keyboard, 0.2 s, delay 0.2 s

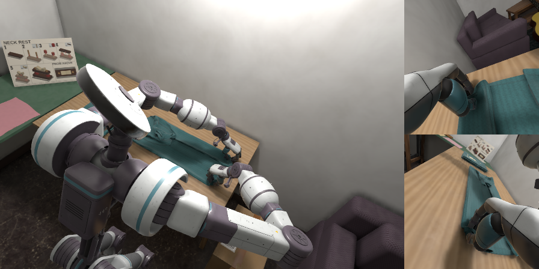R 259 1226 804, -1 100 0, -69 0 73, 11, tips 22 46 150, 30 75 153, 6 79 152. L 364 1227 986, 0 100 0, -98 0 19, 11, tips 23 -46 150, 30 -77 153, 6 -79 153. Base. Camera 2027, 11 72 69, 99 -15 0

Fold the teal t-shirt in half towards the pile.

R> a1 w1 x11 thumb 1 5 -2 index 1 -4 -2 middle 0 -4 -1 L> a2 w1 x11 thumb 0 -5 -3 index 0 5 -2 middle 0 3 -1
